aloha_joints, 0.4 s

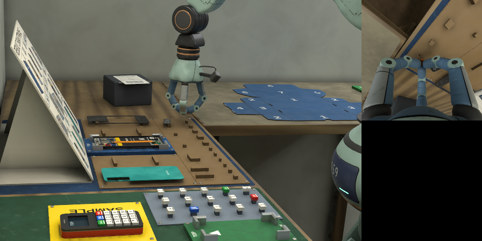R joints 33 33 103 7 37 -55, 403 -274 29, 0 0 -100, 96 29 0, 4, tips 0 -11 133, 9 6 132, -8 5 133. Torso joints 274. Base. Camera 622 1274 435, -13 -96 -26, -99 12 6
[0.576, 0.571, 1.800, 0.126, 0.653, -0.964, 0.03, 0.000, -0.011, 0.133, 0.009, 0.006, 0.132, -0.008, 0.005, 0.133, 0.274, 0.000, 0.000, 0.000]

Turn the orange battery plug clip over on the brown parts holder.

[0.596, 0.580, 1.784, 0.132, 0.666, -1.650, 0.00, 0.000, -0.008, 0.132, 0.007, 0.004, 0.131, -0.006, 0.004, 0.132, 0.274, 0.000, 0.000, 0.000]
